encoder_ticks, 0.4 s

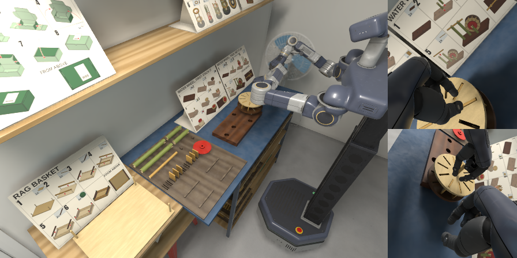R joints 63 69 -58 81 96 -98 -58, 476 -306 208, 0 1 -100, 27 96 1, 6, tips 15 32 124, 16 62 125, 6 44 74, -10 40 66, -22 39 59. L joints -2 87 -93 80 49 -72 72, 517 -134 166, 6 -1 -100, -95 31 -6, 1, tips 15 -36 124, 16 -59 126, 7 -44 69, -10 -41 61, -21 -40 55. Torso joints 629. Base. Camera 80 1133 990, 46 -58 -67, -80 -60 -2
2761,2828,1384,2971,3139,934,1384,6,15,32,124,16,62,125,6,44,74,-10,40,66,-22,39,59,2023,3036,993,2962,2606,1233,2868,1,15,-36,124,16,-59,126,7,-44,69,-10,-41,61,-21,-40,55,629,0,0,2048

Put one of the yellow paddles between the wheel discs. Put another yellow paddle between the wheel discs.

2750,2831,1382,2973,3136,938,1389,6,15,32,124,15,61,125,6,44,74,-10,40,65,-21,39,58,2159,3074,1034,3020,2717,1313,2651,5,15,-32,124,16,-61,126,7,-44,71,-10,-41,63,-21,-39,59,628,0,0,2048
